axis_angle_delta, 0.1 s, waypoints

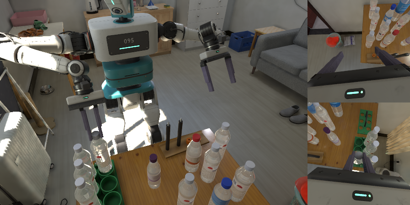R 490 -235 952, 51 1 -86, 1 -100 0, 29. L 433 362 1009, 57 10 -82, 17 -98 0, 128. Base. Camera 1029 -178 1496, -74 25 -62, 33 94 -2

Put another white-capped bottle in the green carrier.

right position: 0.0 0.1 0.2; rotation: -0.01 -0.99 -0.11 0.1; gripper: 0.0
left position: -0.1 0.0 0.1
base: 0.0 0.0 0.0
